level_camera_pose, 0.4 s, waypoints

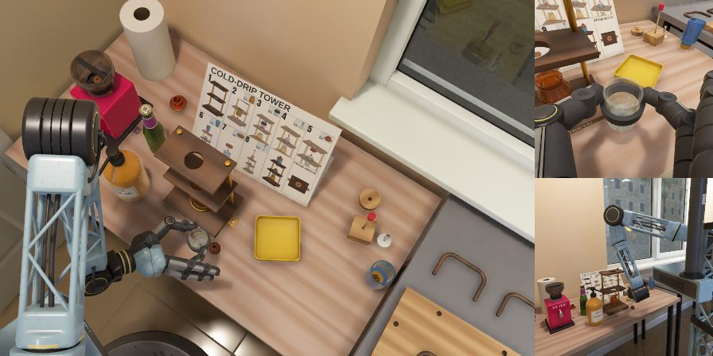R -150 1349 361, 84 36 40, 43 -1 -90, 45, tips 0 -36 176, 30 106 172, 0 32 178, -30 99 175. Base. Camera 1505, 3 93 37, 100 -3 0
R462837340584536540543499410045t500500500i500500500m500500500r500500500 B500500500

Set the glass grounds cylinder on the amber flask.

R443814368584536540543499410030t500512497i500502499m500483495
